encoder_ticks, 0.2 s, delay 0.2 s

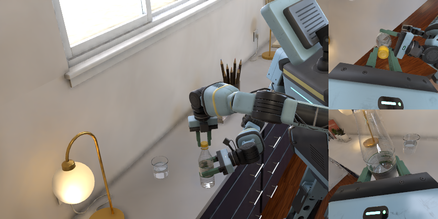R joints 31 26 -61 116 139 80 74, 470 -129 135, 95 -15 -28, -15 -99 1, 59. L joints 120 -15 -114 59 -59 77 148, 461 -127 269, 0 1 -100, -99 15 0, 30. Torso joints 504. Camera 777 1030 1079, -13 -87 -47, -97 20 -11
2400,2339,1352,3364,3633,2954,2892,59,3410,1874,749,2720,1379,2919,3728,30,504

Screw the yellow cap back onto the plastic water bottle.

2400,2339,1352,3364,3633,2954,2891,53,3408,1874,748,2721,1378,2916,3729,16,504
